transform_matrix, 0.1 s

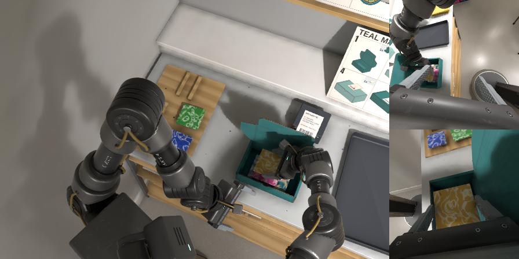R 607 40 109, -21 60 -77, 94 33 0, 94. L 339 -33 380, 38 -42 -82, -92 -13 -36, 110. Base. Camera 69 -204 1574, 27 33 -90, 70 -71 -5
right matrix: -0.252 0.945 -0.209 0.607 0.732 0.327 0.597 0.040 0.633 -0.003 -0.774 0.109; gripper: 0.094
left matrix: -0.042 -0.923 0.382 0.339 -0.899 -0.132 -0.417 -0.033 0.436 -0.361 -0.825 0.380; gripper: 0.110
base: 0.000 0.000 0.000

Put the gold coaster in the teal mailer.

right matrix: -0.251 0.945 -0.209 0.607 0.733 0.327 0.597 0.040 0.633 -0.003 -0.774 0.103; gripper: 0.086
left matrix: -0.041 -0.923 0.382 0.338 -0.899 -0.133 -0.418 -0.033 0.437 -0.360 -0.824 0.380
